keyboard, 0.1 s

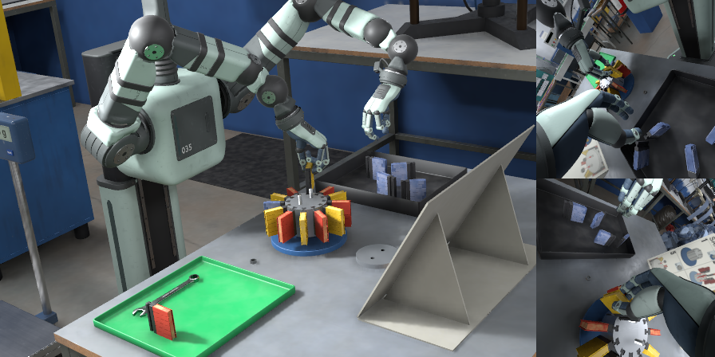R 34 642 1662, -16 98 8, 98 17 -10, 7, tips 13 30 105, 18 50 104, 3 50 103, -8 34 56. L 208 616 1783, 8 99 7, 76 -11 64, 25, tips 12 -21 104, 20 -58 105, 5 -58 105, -8 -34 55. Base. Camera 784, -3 37 93, 100 9 0

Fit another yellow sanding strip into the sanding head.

R> f3 x7
